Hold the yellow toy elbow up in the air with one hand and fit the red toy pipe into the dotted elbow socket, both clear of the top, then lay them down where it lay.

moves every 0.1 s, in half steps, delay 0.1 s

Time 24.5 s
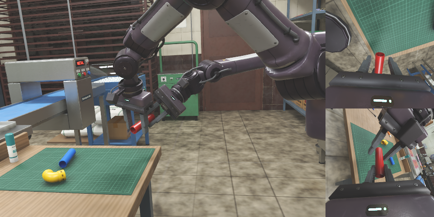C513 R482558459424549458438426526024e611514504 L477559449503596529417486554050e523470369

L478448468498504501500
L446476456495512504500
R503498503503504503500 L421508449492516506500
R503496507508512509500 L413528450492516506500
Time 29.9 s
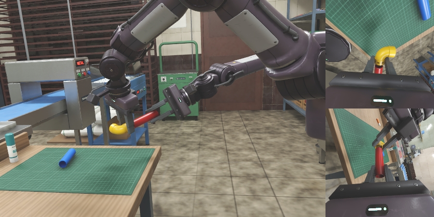C513 R484555463410539483457413526024e614512508 L469560449504594535434477571029e521471370

R492502492501498502500
R494500492 L502498499
R497498493
R495498493
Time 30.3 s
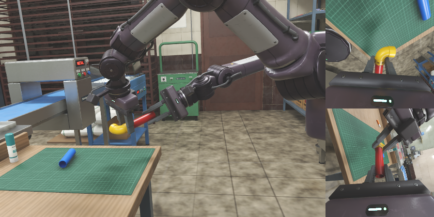C513 R482555462410539482458413525024e613513506 L469560449504594535434477571029e521471370

R495498493
R495500493
hold
R501498497
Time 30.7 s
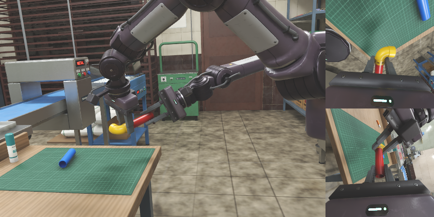C513 R481556461410539482458413525024e612513505 L469560449504594534434477571029e521471370

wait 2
R498498494
R493500490
R491500489
R493500490
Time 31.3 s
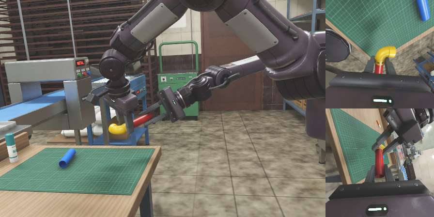C513 R479556460410539482458413525024e610514504 L469560448504594534433477571029e521471371

R493500490
R493500488
R493500488
R494500492
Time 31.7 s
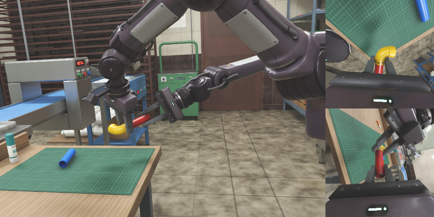C513 R478556459410539482458413525024e609514502 L468560448503594534433477571029e521471371

hold
R497500493
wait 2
R503498497
R509496500
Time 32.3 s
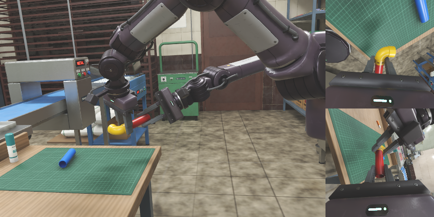C513 R478556459410539482458413525024e609514503 L468560448503594534433477571029e521471371

R511496504
R509496505
hold
hold
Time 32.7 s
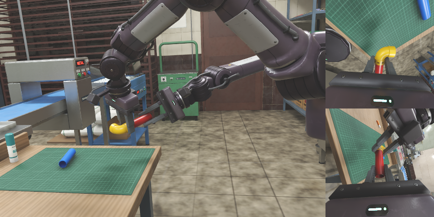C513 R479556460410539482458413525024e610514504 L469560449504594535434477571029e521471370

hold
R504496500500500500526
hold
hold
hold
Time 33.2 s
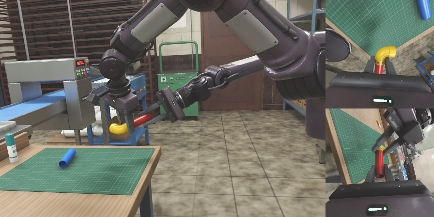C513 R479556460410539482458413525028e610514503 L469560449504594535434477571029e521471370

hold
R504498500
hold
hold
R518492501
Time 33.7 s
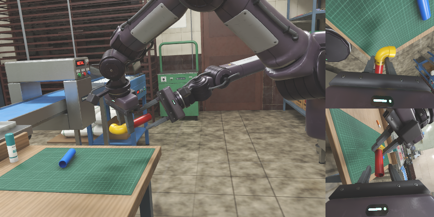C513 R480556460410539482458413525050e611514504 L469560449504594534434477571029e521471370

R544482505
R559472511
R562472512
R554476509 L492500492498500501500
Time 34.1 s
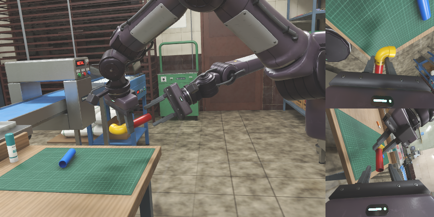C513 R489552462410539482458413525050e619510512 L469560449504594535434477571029e521471370

R542480506 L471506478494502502500
R528488503 L447512462493502503500
L430516450491504504500
R504498500 L422516445489504505500
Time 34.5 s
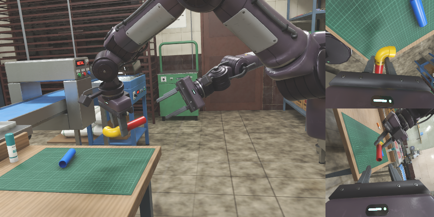C513 R497549463410539482458413525050e623508515 L461562443504595530435479573029e519471375

L417516444487504506500
L418518442487504506500
L418518442487504506500
L422522445487502506500
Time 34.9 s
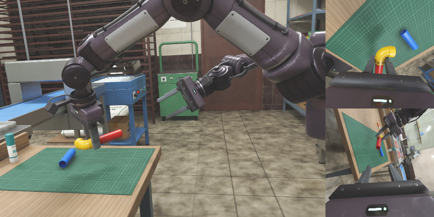C513 R497549463410539482458413525050e624507515 L442566430502598521438485577029e513476386

R502498499 L428530448490502507500
L445538458493502505500
L470544476495502504500
L490540491
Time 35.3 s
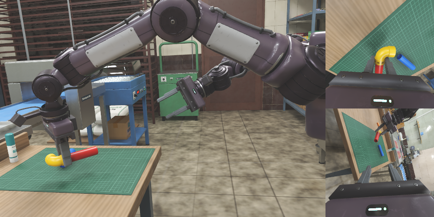C513 R496549463410539482458413525050e624507515 L427574420499599514440489579029e508486392

L501530497
L504522498
L504516498
L504508498
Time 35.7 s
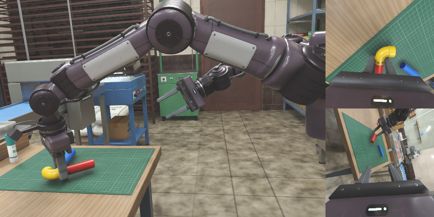C513 R497549463410539482458413525050e624507515 L426582419498599513441489580029e506489392

hold
L504498500
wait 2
L504496498500500500521
hold
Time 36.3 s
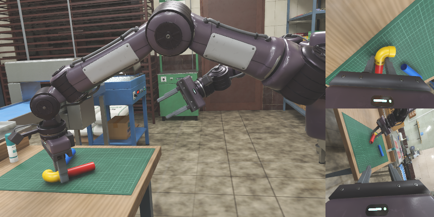C513 R497549463410539482458413525050e624507515 L426582419498599513441488580029e506490392

hold
hold
hold
hold
L504486498
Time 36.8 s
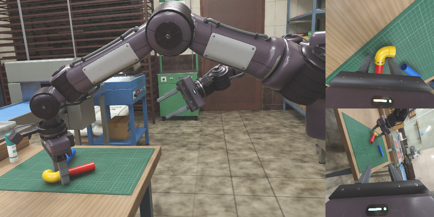C513 R497549463410539482458413525050e624507515 L426582419498599513441488580050e506489392

L503464497
L504440494
L505420491
L505416491
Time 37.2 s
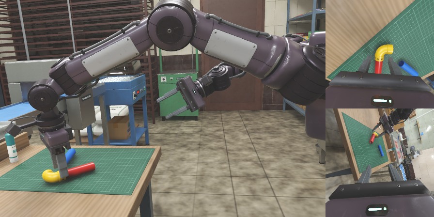C513 R496549463410539482458413525050e624507515 L426573418498599513441488580050e509484391

L506422493
L505436496
L504452498
L503470497
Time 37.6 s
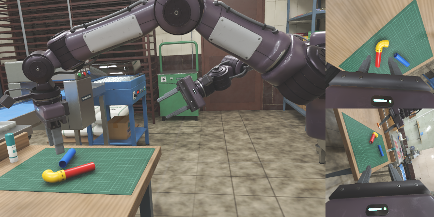C513 R497549463410539482458413525050e624507515 L426557417498599513441488580050e512478392

L504486498
hold
hold
hold
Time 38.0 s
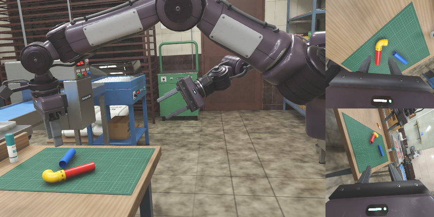C513 R496549463410539482458413525050e624507515 L426555417498599513441488580050e512478392

hold
hold
hold
hold
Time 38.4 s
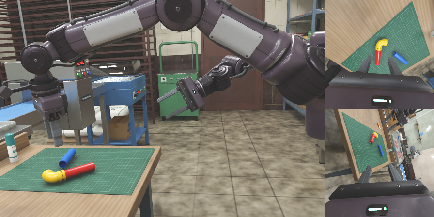C513 R497549463410539482458413525050e624507515 L426555417498599513441488580050e512478392

hold
hold
hold
hold
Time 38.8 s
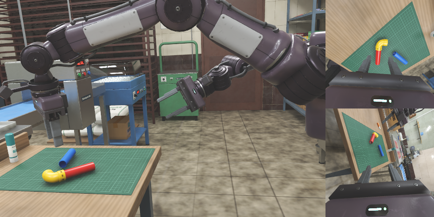C513 R497549463410539482458413525050e624507515 L426555417498599513441488580050e512478392

done
